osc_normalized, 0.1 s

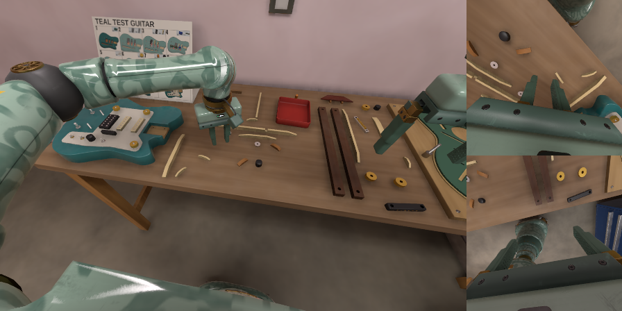R 393 -265 1120, 0 0 -100, 0 -100 0, 110. L 502 115 964, 0 1 -100, -46 89 1, 28. Base. Head 10 52. Camera 143 13 1360, 61 11 -79, 17 -98 0

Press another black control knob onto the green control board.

[0.000, 0.000, 0.000, 0.000, 0.000, 0.000, -1.00, 0.004, -0.158, -0.003, 0.000, 0.000, 0.000, 0.49, 0.000, 0.000, 0.000, 0.000, 0.000]
